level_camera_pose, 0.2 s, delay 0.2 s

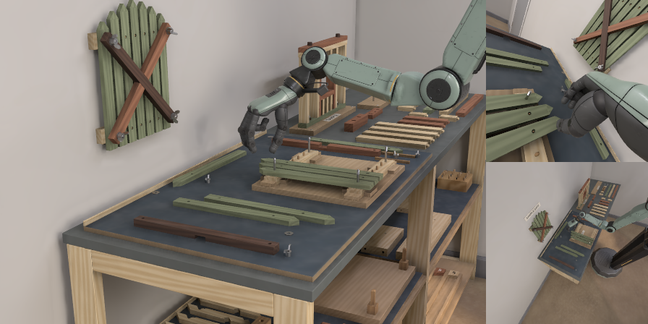R 43 485 1715, -15 99 -5, -95 -15 -26, 36, tips 19 28 149, 31 84 150, 8 84 150, -13 48 79. Base. Camera 580, -1 29 96, 100 2 0
R511621679485599495405485474036t500500500i500500500m500500500r500500500 B500500500

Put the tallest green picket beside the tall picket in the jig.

R495623685489599502403489519036r500501500
